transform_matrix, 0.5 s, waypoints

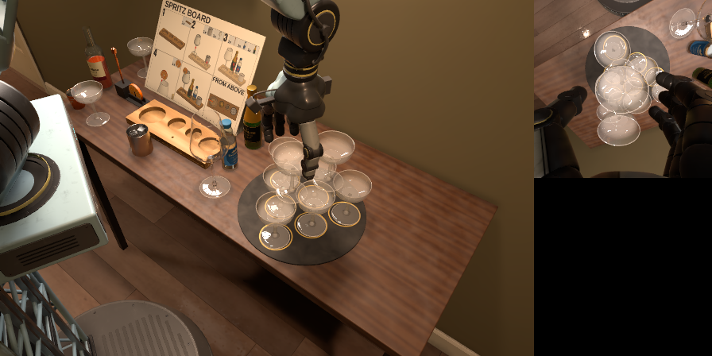R 564 -50 257, -1 2 -100, 7 100 2, 111, tips 0 -68 176, 30 56 178, 0 67 178, -30 56 178. Base. Camera 223 -586 832, 32 61 -72, 89 -46 0
matrix: -0.997 0.072 -0.006 0.564 0.072 0.997 0.020 -0.050 0.007 0.020 -1.000 0.257; gripper: 0.111; thumb: 0.000 -0.068 0.176; index: 0.030 0.056 0.178; middle: 0.000 0.067 0.178; ring: -0.030 0.056 0.178
base: 0.000 0.000 0.000

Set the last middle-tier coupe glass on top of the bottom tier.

matrix: -0.974 0.225 0.032 0.527 0.226 0.974 0.005 0.142 -0.030 0.012 -0.999 0.288; middle: 0.000 0.066 0.178
